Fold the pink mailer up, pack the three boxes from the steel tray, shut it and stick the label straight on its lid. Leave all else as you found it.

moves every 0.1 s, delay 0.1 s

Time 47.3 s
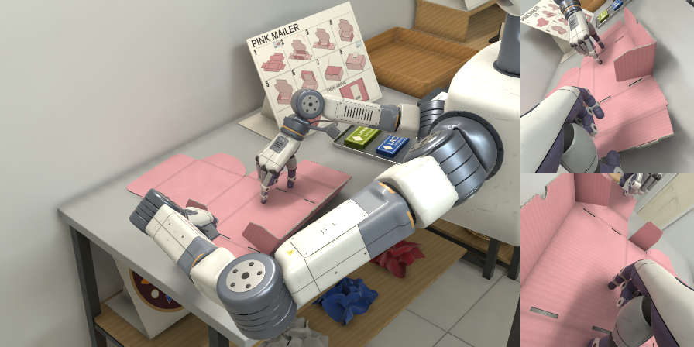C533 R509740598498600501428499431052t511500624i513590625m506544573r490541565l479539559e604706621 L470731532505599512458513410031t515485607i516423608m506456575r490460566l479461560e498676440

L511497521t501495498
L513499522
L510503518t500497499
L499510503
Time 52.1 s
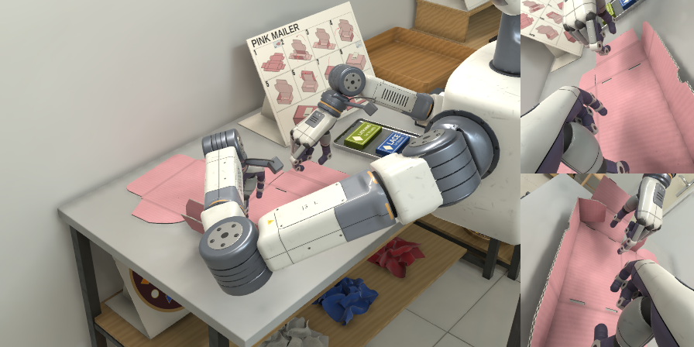C533 R533726599494600497418493444031t515515609i516577607m506544574r490541566l478539560e630708627 L494730567501600500465500406049t515497624i515410625m506456575r490460566l479461560e491680464

R549515489497516505500t500503499i500497499m500500499r500499500l501500500 L501531500
R546515490497516505500t501506497i501495498m500500498r500500498l500500498 L500527500
R530510493498511503500t501497498i500504501m500500501r500500501l500500501 L499520500
R512504497499504501500m500500502 L500514500
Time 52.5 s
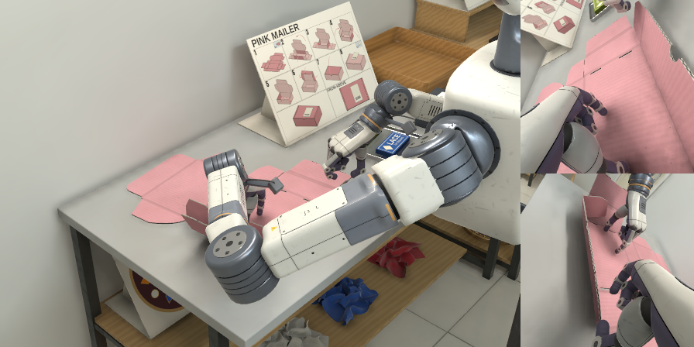C533 R550730596487599495409486461023t516520607i517573606m506544572r490540564l479539558e655709622 L494739567500600500465500406049t515498624i515410625m506456575r490460566l479461560e493684465

Ri499504501 L500514499
L499517499e501503500
L499518498t500497501i500498501
hold
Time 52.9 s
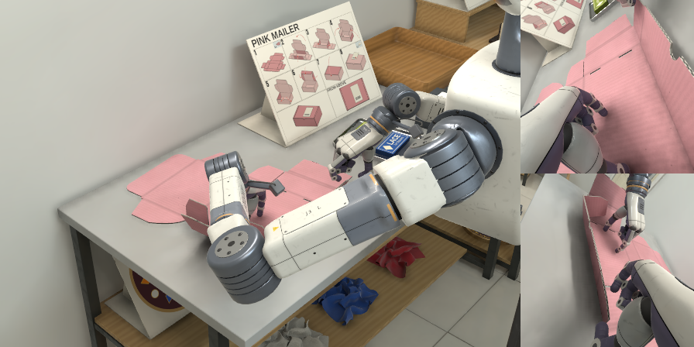C533 R551730595487599495409486462029t516516607i516577608m506544574r490540566l479539559e655709621 L495739568500600501465501406050t515499624i515412625m506456575r490460566l479461560e493684466

Lt500496501i500496500
Lt500495501
R498501502 Li499496500
R495512505 Li499495500
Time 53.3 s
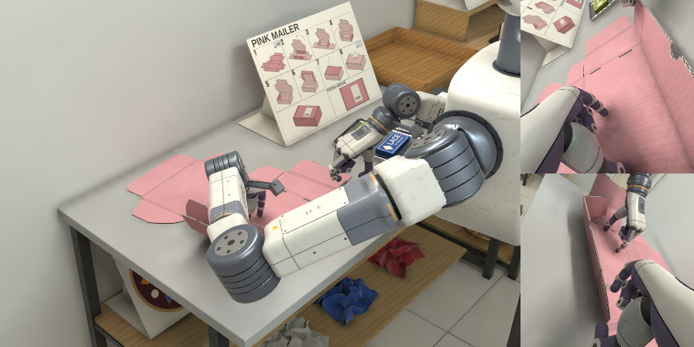C533 R551730595487599495409486462029t516516607i516577608m506544575r490540566l479539559e655709621 L494739567500600501465501406050t516499624i516412625m506456575r490460566l479461560e493684466

R489530510 Lt499494501
R482540509 Lt499494500
R479534501 Li499495499
R477519496 Li500501500m500500499
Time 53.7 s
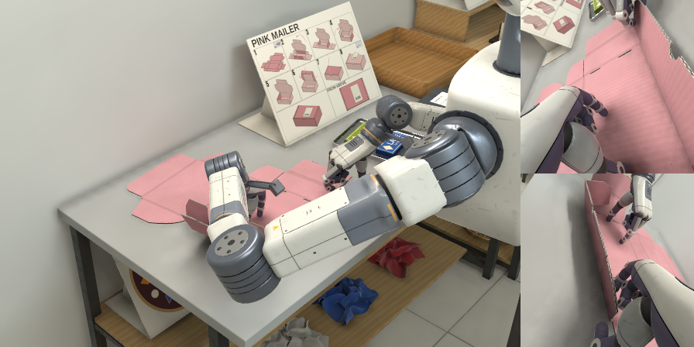C533 R546742597487599494409486462029t516516607i516577608m506544575r490540566l479539559e652712619 L494739567500600501465501406050t515498624i515411625m506456575r490460566l479461560e493684465

R477504497 Lt500490501i500507500m500500497r500500498l500499498
R476492503500499500500 Lt500491501r500500497l501500497
R474486508500497499500 Lt500493501i500504501m500500497r500500497l501500497
R469482507500493500500 Lt500493501i500502501m500500497r500500497l500500498
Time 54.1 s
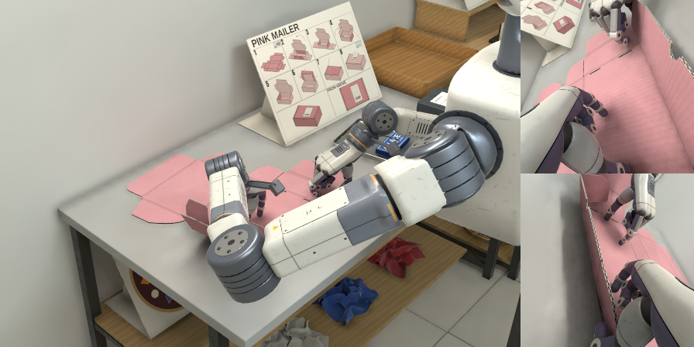C533 R537740597487599494409486460029t516516607i516577608m506544575r490540566l479539559e643714619 L495739568500600501465501406050t515500624i515413625m506456571r490460563l479461557e493684466

R466481501500488500500 Lt500494501i500501501m500500497r500499498l500499498
R464483491500484500500t499501500 Lt500495501i500499500m500500499
R465486482500482499500 Lr500499500l500500501
R468492472500484499500 Lt500496500m500500502r500500501
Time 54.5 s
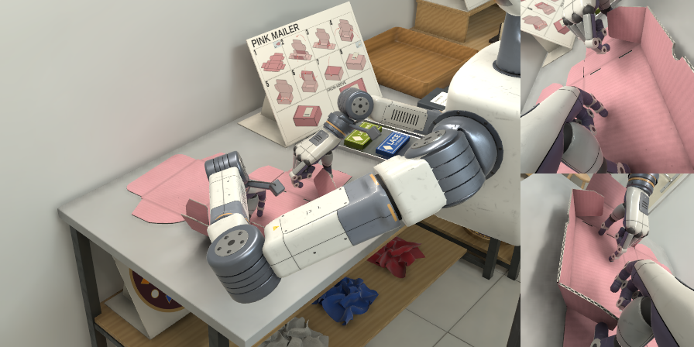C533 R525733594489599492419486443029t516516607i516577608m506544575r490540566l479539559e625712622 L495739568500600501465501406050t515500624i515413625m506456569r490459561l479460556e493684466

R473499467500487500500 Lt500492500i500503500
R480507464500490500500 Lt500487500i500508500m500500499r500500499l500500499
R489512464500493500500e484508482 Lm500500497r500500497l501499498
R496516467500495500500 Lt500490501i500505501l501499498
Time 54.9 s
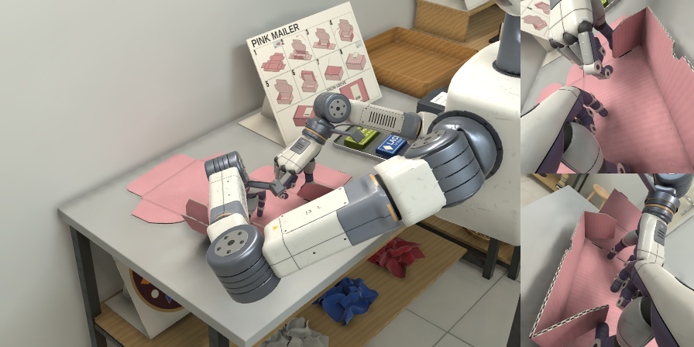C533 R518734580490599491428487432028t515517607i516577608m506544575r490540566l479539559e614713617 L495739568500600501465501406050t515499624i515412625m506456569r490459561l479460555e493684466

R503517472 Lt500492501i500503501m500500497r499499498l500499498
R505515480 Lt500493501i500502501m500500499l500500499
R504510488t501500499 Lt500495501i500501500m500500501r500500501
R498501502 Lm500500502r500500502l501501502
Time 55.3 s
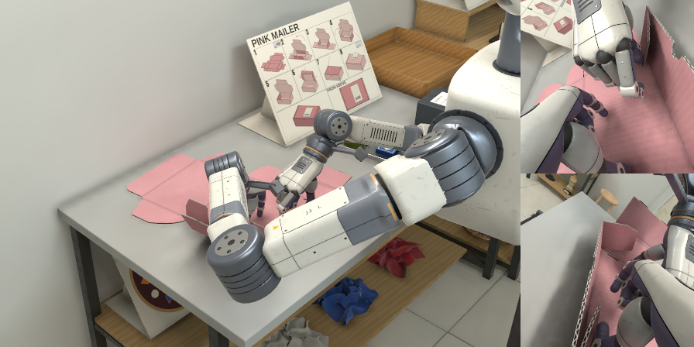C533 R520739571490599491430487430028t515517607i516577608m506544575r490540566l479539559e615716613 L495739568500600501465501406050t515499624i515412625m506456567r490459559l478459554e493683465

R492491516 Lt500496501i500499500m500500503r500500503
R490486529499501499500t501499500 Ll500501502
R494486536499503499500 Lm500500502r500500502l500500502
R501489536500505500500t500499500 Lm500500502
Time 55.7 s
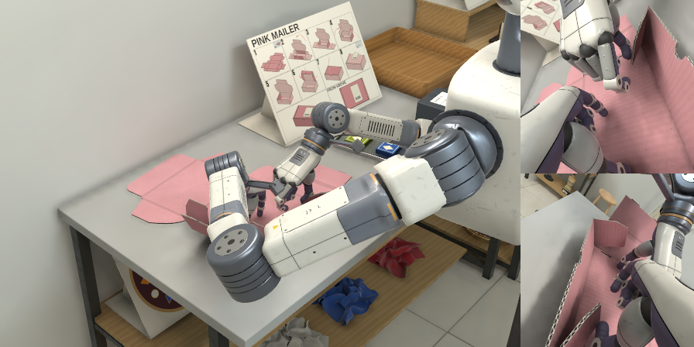C533 R518735580490599490429486431028t516517607i516577608m506544575r490540566l479539559e614713617 L495739568500600501465501406050t516499624i515412625m506456570r490459562l479460556e493683466

R507493533500505500500 Lr500501502
R510496527500504500500 Lt500495500i500501500m500500502
R511499520 Lt500490500i500505500m500501500r500500499
R499500519 Lt500486500i500509500m500500497r500500497l500500498
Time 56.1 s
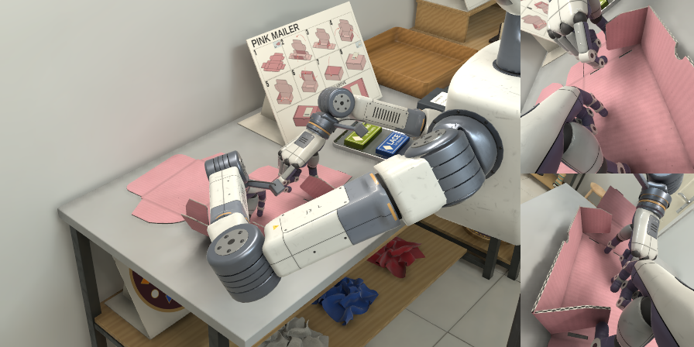C533 R522732590489599491425486435028t516517607i516577608m506544575r490540566l479539559e620711621 L495739568500600501465501406050t516500624i515412625m506456572r490460564l479460557e493683466

R480500525 Lt500489501i500506501m500500497
R468501535 Lt500491501i500504501m500500497r500500497l501499498
R469505543 Lt500493501i500503501m500500497r500499498l501499498
R475509549 Lt500494501i500501500m500500498l500500499
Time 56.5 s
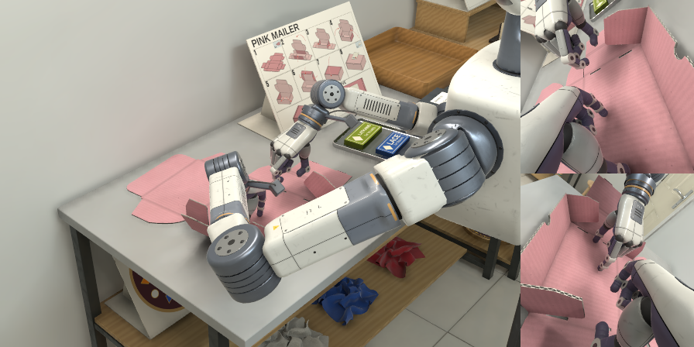C533 R513732602490599491425486435028t516517607i516577608m506544575r490540566l479539559e613707624 L495739568500600501465501406050t515499624i515412625m506456568r490459560l479459555e493683466

R479510552 Lt500495501m500500501r500499500l500501500
R480511552 Li500500501r500500502l500501502
R479511552 Lt500496500i500499500m500500503
R483509540 Lr500500502l500500502
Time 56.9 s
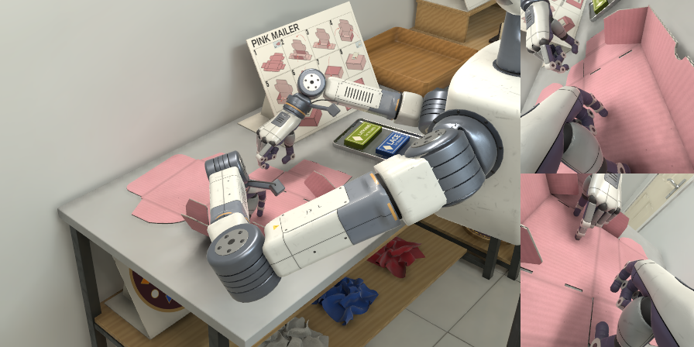C533 R506735622489599491425486435028t516517607i516577608m506544575r490540566l479539559e604701626 L495739568500600501465501406050t515499624i515412625m506456569r490459561l478460556e493683465

R490506523 Lm500500502r500500502
Lm500500502l501500501
R498502501 Lr500501502l501501501
hold
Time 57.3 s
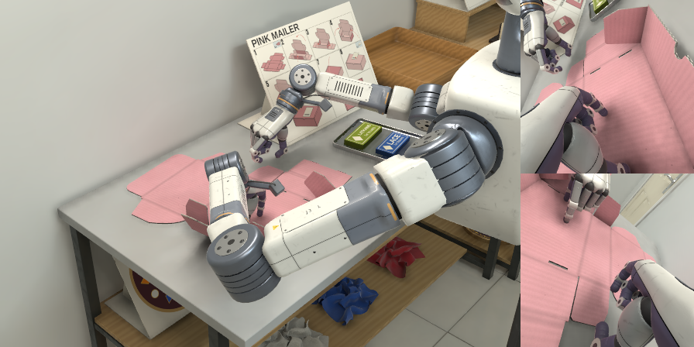C533 R504736627489599491425486435028t516517607i516577608m506544575r490540566l479539559e601699626 L494740567500600501465501406050t515499624i515412625m506456572r490459564l479461557e493683466

Lt500497501m500500501l500500501
hold
R498503502 Li500499501
R496504502
R496504502
hold
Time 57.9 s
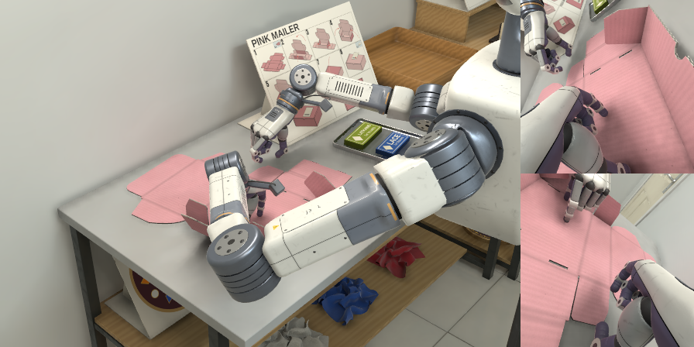C533 R503737628489599491425486435028t516517607i516577608m506544575r490540566l479539559e600699626 L495739568500600501465501406050t516499624i515412625m506456572r490460564l479461558e493683466

R498503502
hold
hold
R497517501
R497529500
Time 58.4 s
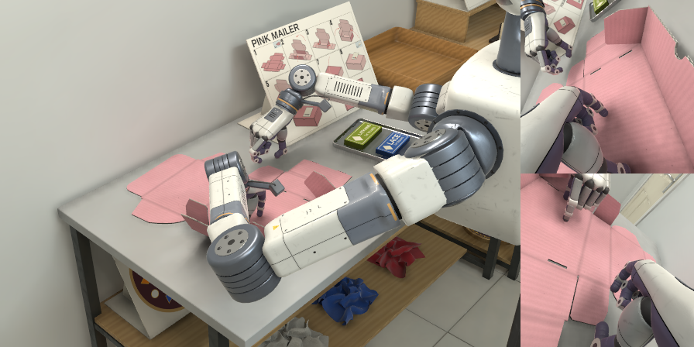C533 R503738628489599491425486435028t516517607i516577608m506544575r490540566l479539559e600699626 L495739568500600501465501406050t516499624i515412626m506456572r490460564l479461558e493683466

R496527498
R495513498
R494506496
R494505494
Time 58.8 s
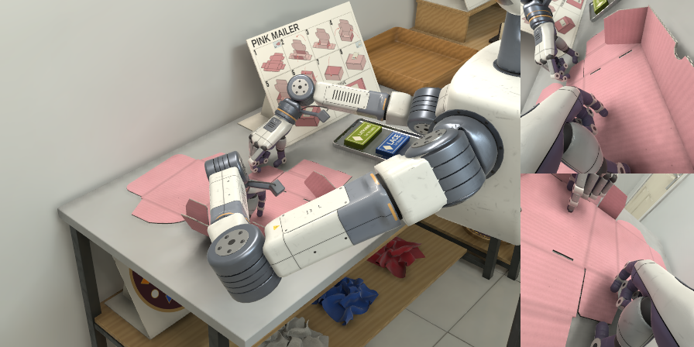C533 R502744627489599492425486435028t516517607i516577608m506544575r490540566l479539559e599700624 L495739568500600501465501406050t515499624i515412626m506456572r490460564l479461558e493683466

R494502495
R495499495
R494493495t501501500
R494488495
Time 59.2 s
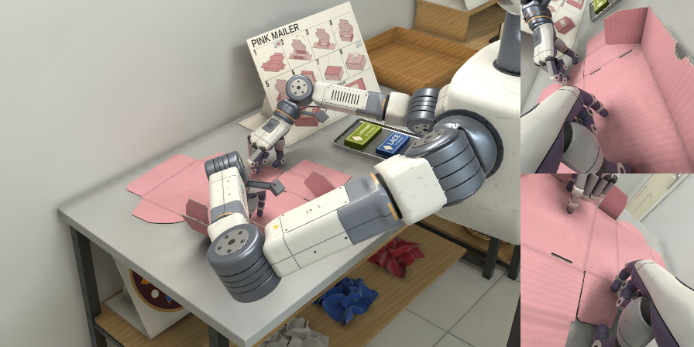C533 R502743626490599492425487435031t515514608i516577608m506544575r490540566l479539559e599700624 L495739568500600501465501406050t516500624i516413626m506456572r490460564l479461558e493683465

R493484493t502503499
R492483491t502504498
R490483489
R490486489t502505497
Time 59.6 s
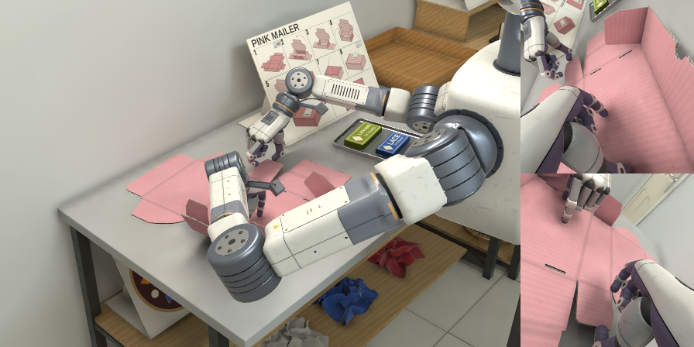C533 R501735625489599492425487435031t515514608i516577608m506544575r490540566l479539559e598699625 L495739568500600501465501406050t516500624i515413626m506456572r490460564l479461558e493683465

R496494497t502505497
R503505507
R507524514t502503499
R506536513t501500500
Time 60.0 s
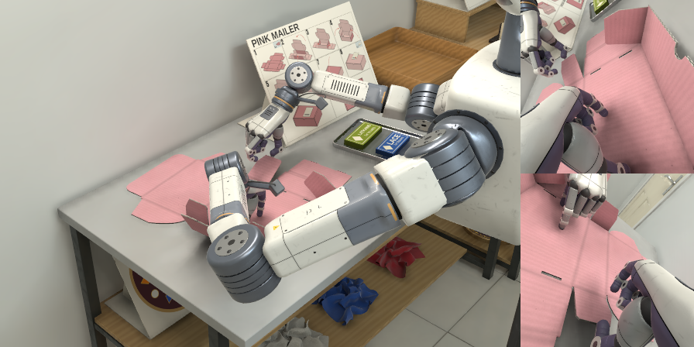C533 R502736626489599491425486435026t517520606i516577608m506544575r490540566l479539559e599699625 L494739567500600501466501406050t516499624i516412626m506456572r490460564l479461558e493683465

R498529500t499498501
R487509485t499497501
R482488479
R483476482
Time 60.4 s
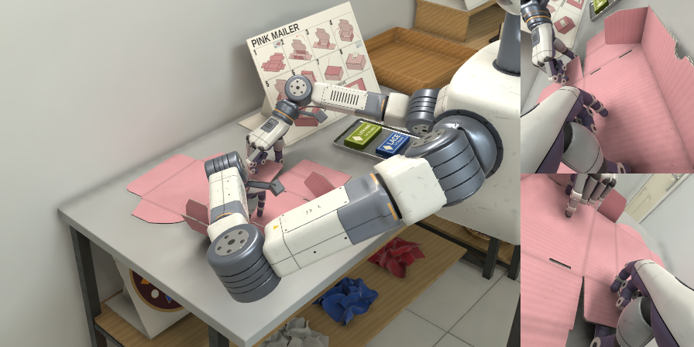C533 R500741622489599491425486435028t516517607i516577608m506544575r490540566l479539559e597700623 L494739568500600501465501406050t516499624i516412626m506456572r490460564l479461558e493683465

R483473481
R480478476
R477486472t499500500
R475494470
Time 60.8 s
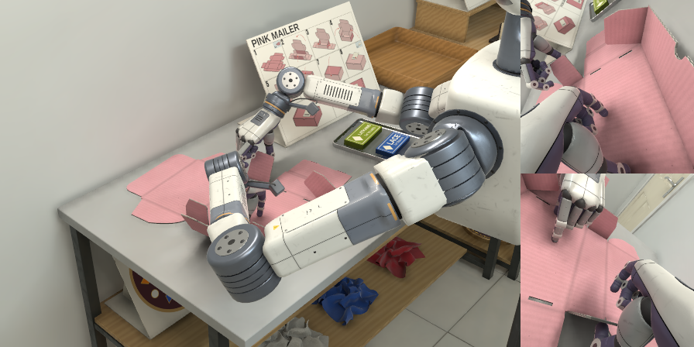C533 R493731613489599491425486435029t516516607i516577608m506544575r490540566l479539559e592698621 L494739568500600501465501406050t516499624i515412626m506456572r490460564l479461558e493683465

R476503471497500502500
R479510473495500505500
R483517478493500507500
R485521483493500508500
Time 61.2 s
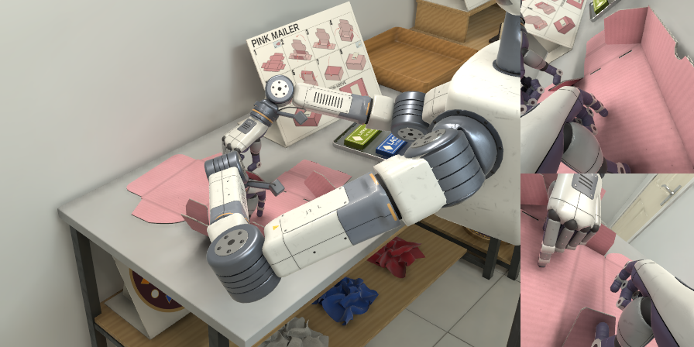C533 R485733602484598486426479436029t515516607i516577608m506544575r490540566l479539559e588700615 L494739568500600501465501406050t516499624i515412626m506456572r490460564l479461558e493683465

R488524489494500506500
R492524492496500505500t501500500
R495517497
R497507500
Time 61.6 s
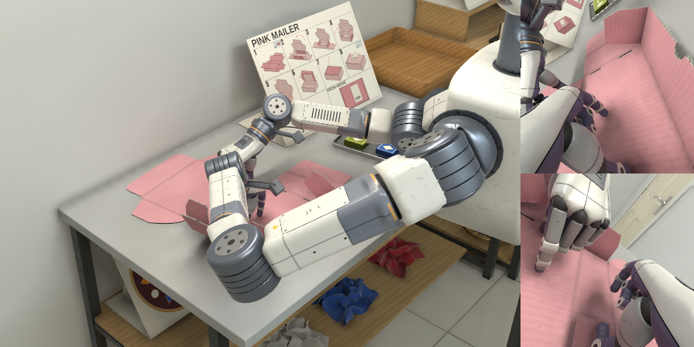C533 R482739598476595480428469438028t515517607i516577608m506544575r490540566l479539559e587703610 L495739568500600501465501406050t515499624i515412626m506456572r490460564l479461558e493683466

R500497504502500496500t501500500
R504486509504500493500
R509478518507500491500
R515481524508500490500
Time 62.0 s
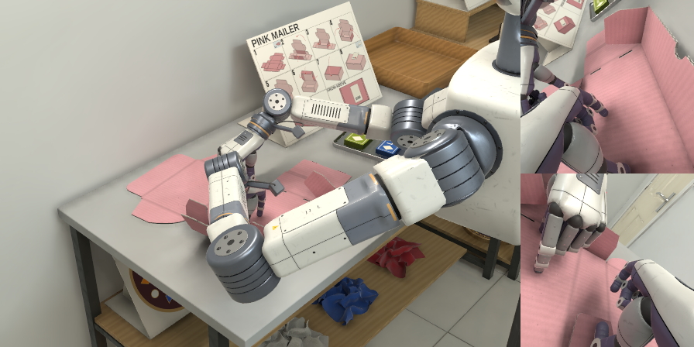C533 R485735601484598486426478436028t516517607i516577608m506544575r490540566l479539559e587701614 L494739568500600501465501406050t516499624i516412626m506456572r490460564l479461558e493683465

R517487529506500493500
R519492530
R525486527
R532479522
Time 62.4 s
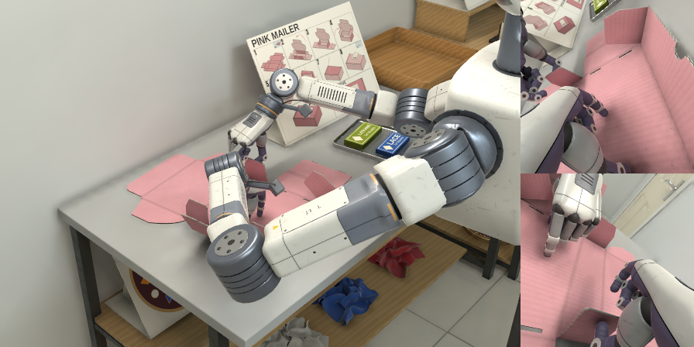C533 R493729612489599491425486435028t516517607i516577608m506544575r490540566l479539559e593698621 L494739568500600501465501406050t516499624i516412626m506456572r490460564l479461558e493683465

R538484519
R541499518499499499500
R544512518499498499500
R545519518500497499500
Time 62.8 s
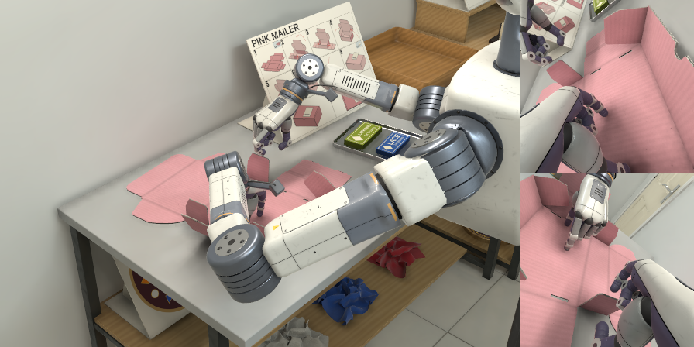C533 R510726619489599491426486434028t516517607i516577608m506544575r490540566l479539559e607701627 L494739568500600501465501406050t516499624i516412626m506456572r490460564l479461558e493683465

R546523518500497499500e546506510
R546523518499497499500e545504508
R546523518499497499500
R542522516500497499500
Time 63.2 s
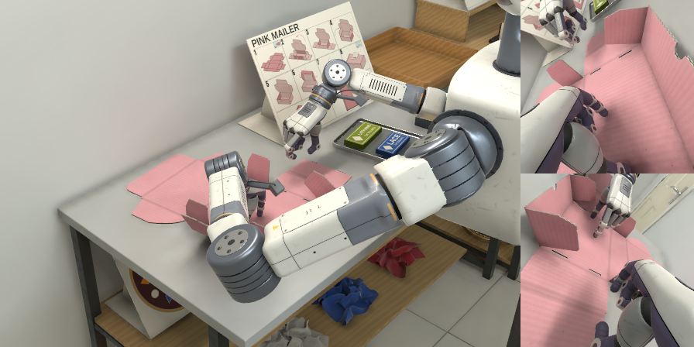C533 R529734626490599491429486431028t516517607i516577608m506544575r490540566l479539559e626703630 L494739568500600501465501406050t516499624i516412626m506456572r490460564l479461558e493683465

R527515511
R510507505
hold
hold
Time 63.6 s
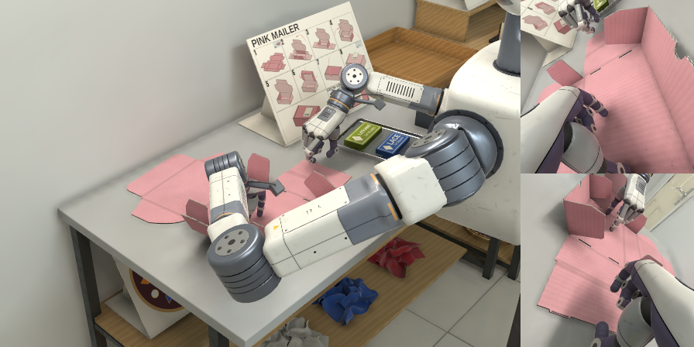C533 R537737628490599491430486430028t516517607i516577608m506544575r490540566l479539559e633704631 L494739568500600501465501406050t516499624i516412626m506456572r490460564l479461558e493683465

R497517501
R498529500
R497526498
R496511498
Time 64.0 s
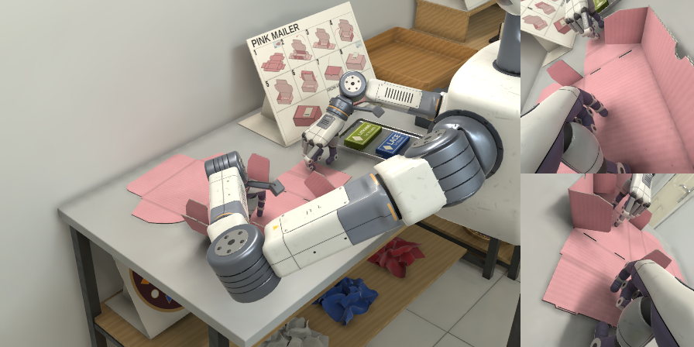C533 R537744628490599491430487430028t516517606i516577608m506544575r490540566l479539559e632705629 L494739568500600501465501406050t516499624i515412626m506456572r490460564l479461558e493683465

R494506496
R493505494
R493501494t500499500
R495497496
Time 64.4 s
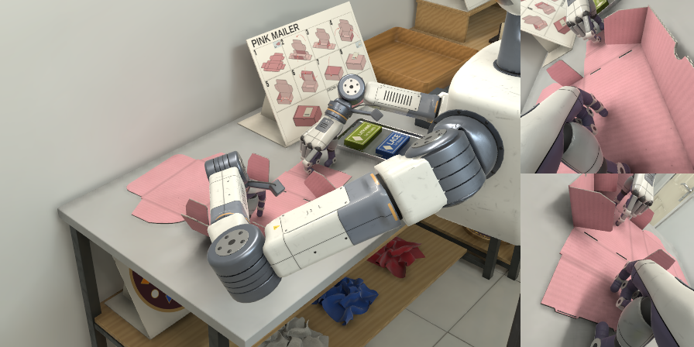C533 R536743626491599492429488430029t516516607i516577608m506544575r490540566l479539559e631706629 L495739568500600501465501406050t515499624i515412626m506456572r490460564l479461558e493683466

R494491496
R494486495t500502499
R492484493
R491484491499500500500t501504499
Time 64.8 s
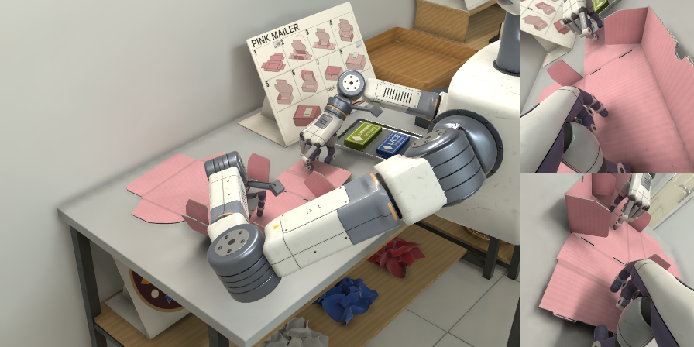C533 R535739626491599491430487430032t515514608i516577608m506544575r490540566l479539559e631705630 L495739568500600501465501406050t516500624i515413626m506456572r490460564l479461558e493684465

R489485489t501504498
R488487487t501505498
R487490485t501506497
R487493484t501507497 Lt500492501i500502500
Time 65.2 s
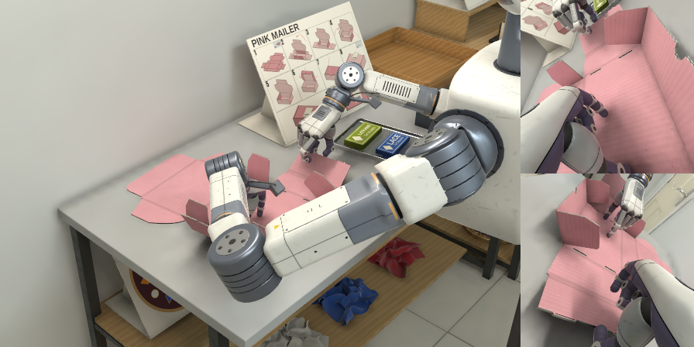C533 R533732623490599492429487430032t516514607i516577608m506544575r490540566l479539559e629704631 L495739568500600501465501406050t515500624i515413626m506456572r490460564l479461558e493684465

R485495482 Lt500487501i500506500m500500498r500499498l500500498
R484498480t500506498 Lt501484500i501510500m500500497r500500497
R483501480 Lt501483500m500500497l501500498
R486505484 Lm500500497r500500497l501499498
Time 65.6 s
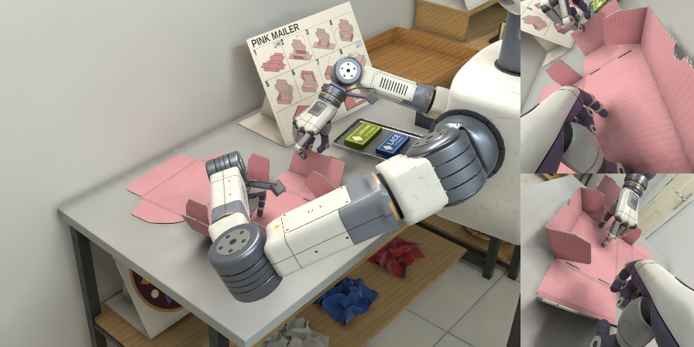C533 R529727617490599492429487430024t516521605i516577608m506544575r490540566l479539559e625703630 L495739567499600501466501406050t515499624i515412625m506456570r491460562l479461556e493684466

R497510500t500498501 Lt501488501i501508501m500500497l501499498
R509515518498500500500 Lt500491501i500506501m500500497r500500497l500500498
R518516532495500504500t500497501 Lt500493501i500504500m500500497r499499498l500500498
R521518534493500507500t500497501 Lt500494501i500502500m500499499
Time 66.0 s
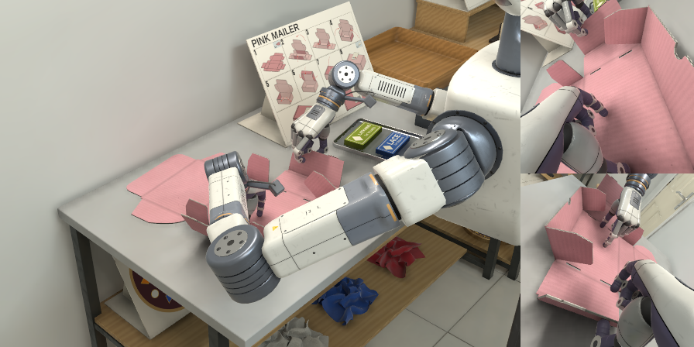C533 R531731621489599489430484430026t516519606i516577608m506544575r490540566l479539559e628704630 L495739568500600501465501406050t515499624i515412626m506456566r490459559l479460554e493684465

R517530528492500508500 Lt500495501i500501500m500500502r500499501l500500501
R508539516493500507500 Lm500500503r500500502l500500502
R496531498496500503500 Lt500496500i500499500m500500503r500500503l500500503
R487513485501500499500 Lt500494500i500501500m500500503r500500503
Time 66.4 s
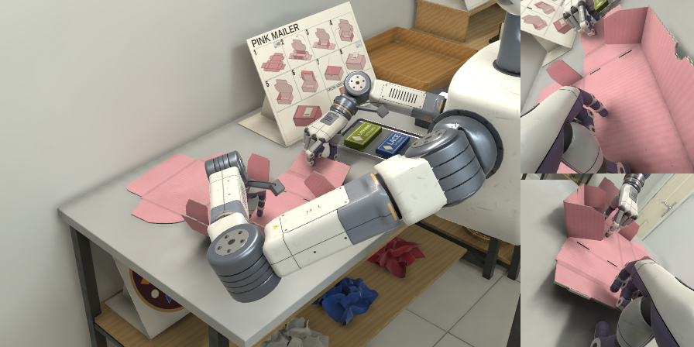C533 R536742627480596480432472433028t516517606i516577608m506544575r490540566l479539559e634708627 L495739568500600501465501406050t515500624i515413625m506456568r490459561l478460555e493683466

R484498481503500496500 Lt500489501i500506501m500500501r500500501
R486491485504500495500 Lm500500498r500499498l501500498
R486485485504500495500 Lt500492501i500504501m500500497
R483484481505500495500 Lt500493500i500502500
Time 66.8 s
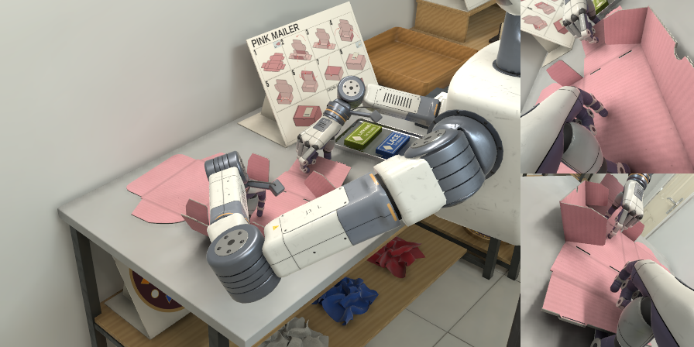C533 R531739621485598485430479431028t516517607i516577608m506544575r490540566l479539559e630707627 L495739568500600501465501406050t515499624i515413626m506456568r490458560l479460555e493683465

R482488478504500495500 Lt500494500i500501500m500500501
R482491480504500496500 Lt500495501r500501501l500500501
R486492485 Li500500501m500500502r500501502l500500502
R489490489 Lt500496501i500499500m500500502r500501502
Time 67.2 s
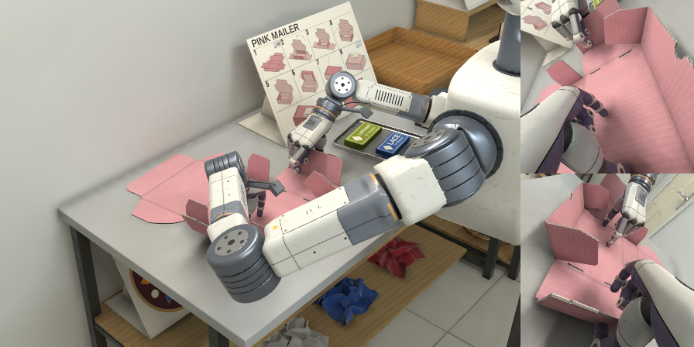C533 R526734613490599491430486430029t516516607i516577608m506544575r490540566l479539559e623706627 L495739568500600501465501406050t515500624i515413625m506456569r490459561l479460555e493683466

R491484491498500501500 Lm500500502r500500502l500501502
R490479490495500504500 Lt500494500i500501500m500500502r500500502
R487475486494500505500t500503499r500499500 Lt500489501i500505501m500500501r500500501
R484475482494500506500 Lt500485501i500509501m500500497r500500497l501499498
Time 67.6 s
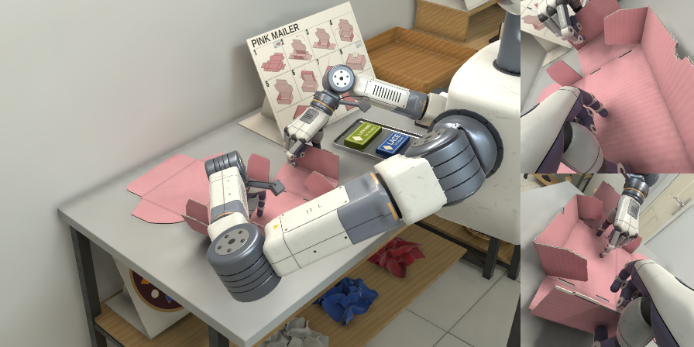C533 R524726609487598487430481431032t516513608i516577608m506544575r490541567l479539560e621706628 L495739568500600501465501406050t515500624i515413625m506456571r490459563l478461557e493684465

R480479477495500505500t500505498 Lt500488501i500505501
R478485474496501503500t500506498 Lt500491501i500503500m500500497l501499498
R478492473r500498500 Lt500492501i500502500m500500498r499499498l500499498
R480494476499501499500r500498500 Lt500494500i500501500r499499499l500500499
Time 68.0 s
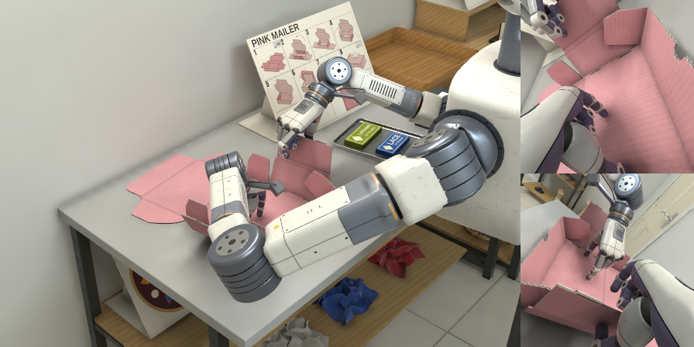C533 R517718600483597483431476431028t516517607i516577608m506544575r490541566l479539559e615706626 L495739568500600501465501406050t515500624i515413625m506456567r490459560l479459554e493683466

R489480490t500503499 Li501500500m500500501r500500501l500500501
R496463506500500500500t500502499i501495500r500499500 Lt500495500m500500503r500500502l500501502
R491463521501498499500t500500499 Lt500496501i500499500m500500503r500501503l500501502
R478480530503495496500t500499500i500495500r500501500 Lm500500503l500501502
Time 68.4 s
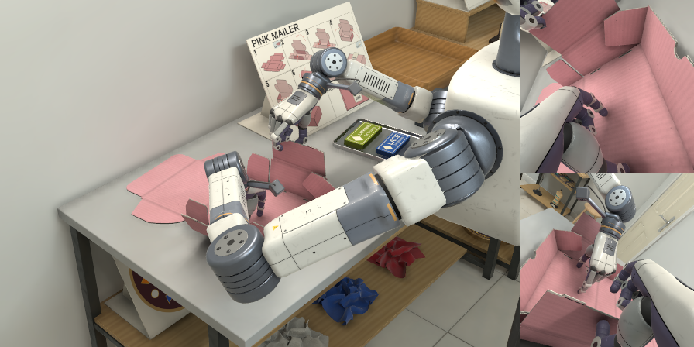C533 R514707600484597484432477431025t516519606i517573608m506544575r490539566l479539560e608701628 L494739567500600501465501406050t515499624i515412625m506456569r490459561l478460556e493683466

R463497535505492494500i500495500 Lr500500502
R455506537506491494500t500505500i500496499m500500499r500501499l500500499 Lm500500502l501500501
R455512536507491494500t500504500i500498500m500500499r500501500l501500500 Lr500500501l501500501
R460518532507492495500t501504500m501500500r500500501l500500501 Lm500500501r500500501
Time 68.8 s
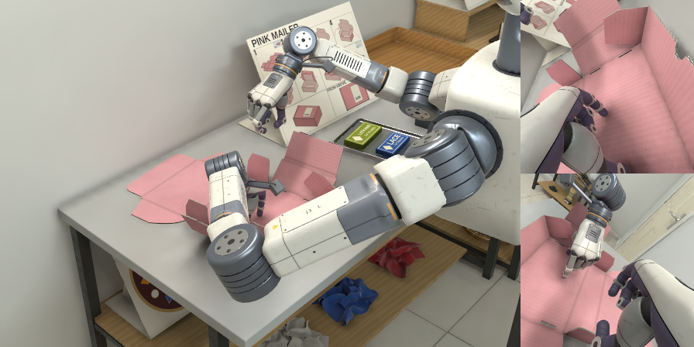C533 R500707613493599490439487422020t516521606i517569607m506544574r490541566l479539559e590688628 L495739568500600501465501406050t515500624i515412625m506456572r490459563l479461557e493683466

R472533522505495497500t501502500m500500501r500500501l500500501 Lt500497500l500500501
R485544512t501503499i501496499m499500500r500500499l500500499 Lm500500501r500500501
R494536505t501510497i502489496m500500497r500500497l500500497
R497517503t500503499i500497499m500500499r500500499l500500499
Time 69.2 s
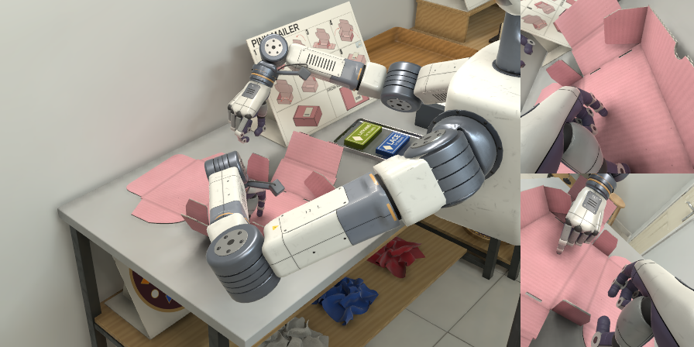C533 R493719619496600493442492419012t517526605i518564606m506543573r490540565l479539558e583685624 L494739568500600501465501406050t516500624i515412625m506456573r490459564l479461558e493683466

Rt500499501i499504501m500500501r500500501l500500501
R498503501
Ri499504501
R498511502
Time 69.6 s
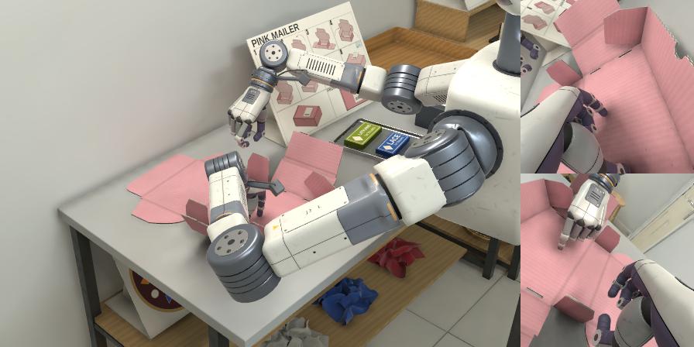C533 R493720619495600494442492419015t517526606i517568607m506543574r490540566l478539559e583685624 L494739568500600501465501406050t515499624i515412625m506456573r490459565l479461558e493683466

R497524501501499499500
R496533501
R496532501
R497525501
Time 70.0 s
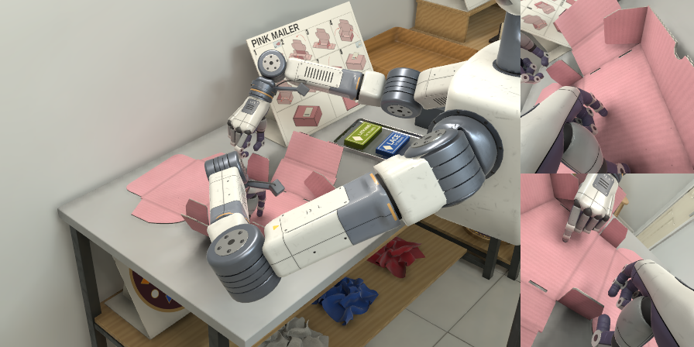C533 R492729619496600495443493418015t517526606i517568607m506543574r490540566l478539559e582687622 L494739568500600501465501406050t516499624i515412625m506456573r490459565l479461558e493683466

R498514501
hold
hold
Rt500505500i500495500
hold
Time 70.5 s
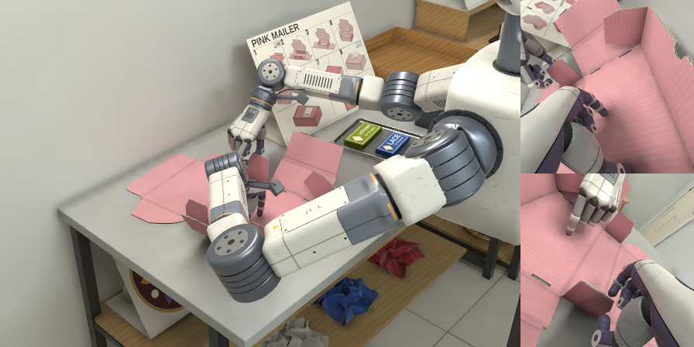C533 R492732619496600495443493418014t517527606i517567607m506543574r490540566l478539559e582688621 L494739568500600501465501406050t515499624i515412625m506456573r490459565l479461558e493683466

hold
Ri500495500
Rt500501500
Rt500502500i500495500
